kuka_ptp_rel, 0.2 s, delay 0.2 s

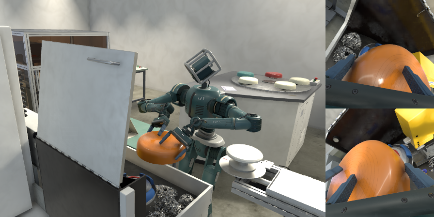R joints 77 14 -76 108 29 -83 -84, 527 63 1128, 78 28 -56, 5 -92 -39, 110. L joints 104 65 -105 115 53 -48 -88, 569 255 1119, 78 -15 -61, 20 -86 47, 110. Torso joints 463. Base. Camera 1360 1135 1747, -61 -73 -32, -77 63 3

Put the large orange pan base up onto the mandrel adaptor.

R: PTP_REL {A1 -3.89, A2 2.98, A3 -3.14, A4 1.07, A5 -5.26, A6 3.07, A7 1.28}
L: PTP_REL {A1 -7.55, A2 -2.14, A3 0.41, A4 0.29, A5 -12.05, A6 -0.18, A7 9.50}
